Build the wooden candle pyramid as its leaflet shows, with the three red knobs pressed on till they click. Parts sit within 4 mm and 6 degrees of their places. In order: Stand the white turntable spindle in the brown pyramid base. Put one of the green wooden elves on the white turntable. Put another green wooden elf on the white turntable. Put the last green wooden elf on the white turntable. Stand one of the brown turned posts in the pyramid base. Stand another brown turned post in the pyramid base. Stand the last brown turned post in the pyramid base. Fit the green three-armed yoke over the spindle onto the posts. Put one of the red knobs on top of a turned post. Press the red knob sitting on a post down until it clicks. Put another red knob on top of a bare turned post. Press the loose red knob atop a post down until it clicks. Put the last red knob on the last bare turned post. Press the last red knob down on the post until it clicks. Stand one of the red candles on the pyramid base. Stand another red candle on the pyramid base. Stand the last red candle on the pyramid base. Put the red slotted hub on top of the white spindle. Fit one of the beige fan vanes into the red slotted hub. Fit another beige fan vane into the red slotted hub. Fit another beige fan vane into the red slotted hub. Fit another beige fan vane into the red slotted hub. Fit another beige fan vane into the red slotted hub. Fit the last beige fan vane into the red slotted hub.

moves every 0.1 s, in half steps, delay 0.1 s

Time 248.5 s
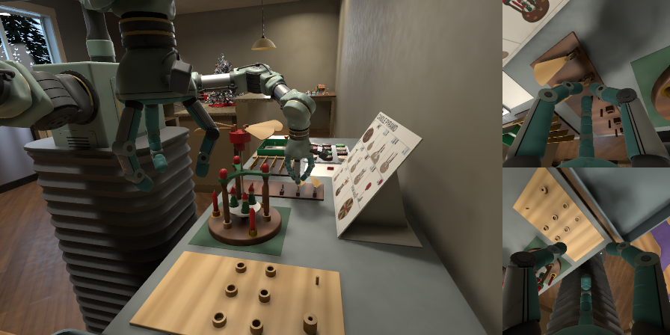C518 R470527335501600498400501494068t500458647i536521646m463521647e406482309 L537580454505598518472519406014t500515647i513493647m487493646e507499505

L498540502
Re506498502 L498540502e502538488
L498526502e502530492
L498514502
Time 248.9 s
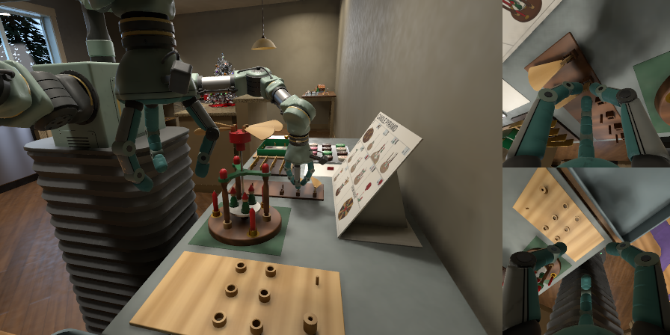C518 R470527335501600498400501494068t500458647i536521646m463521647e406482309 L537585454504598518472519406014t500515647i513493647m487493646e507504504

hold
hold
hold
hold
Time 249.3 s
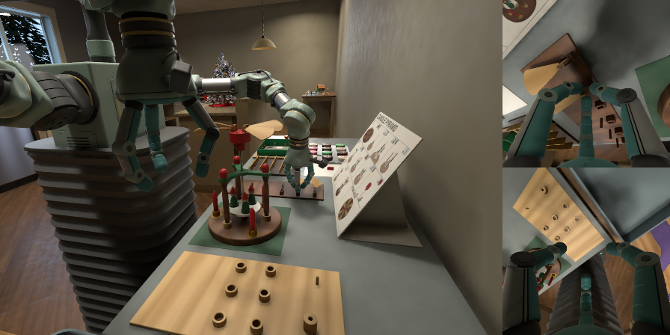C518 R470527335501600498400501494068t500458647i536521646m463521647e406482309 L537587454505598518472519406014t500515647i513493647m487493646e507505504

hold
Lt500497500i493503498m506503499
hold
Li493504499m506503499
Li494504498m507503498
Li493504498m508503498
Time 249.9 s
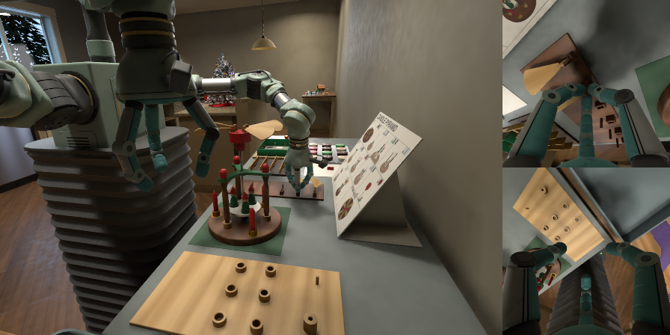C518 R470527335501600498400501494068t500458647i536521646m463521647e406482309 L537587454505598518472519406004t500512647i508496646m491496646e507505504

Li491504496m509502497
Li490504495m511502496
Li489503494m512501494
Li488502494m513500494
